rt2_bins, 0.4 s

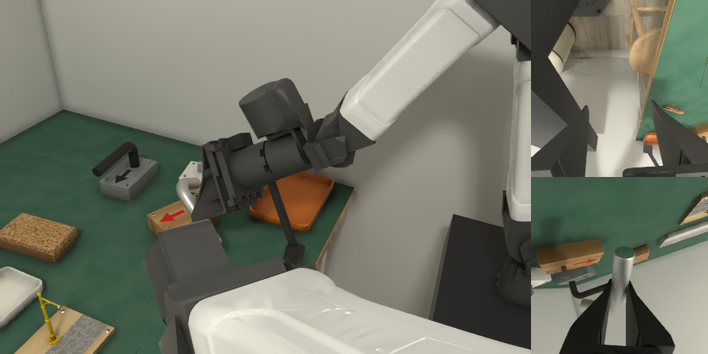R 507 -222 100, 84 12 -53, 12 91 39, 18. L 285 49 111, -5 -51 -86, 99 5 -9, 75. Camera 207 265 557, 32 -77 -56, -91 -40 4

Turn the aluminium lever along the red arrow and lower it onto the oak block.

0 155 115 143 185 94 57 227 128 128 128 128 128 128 0
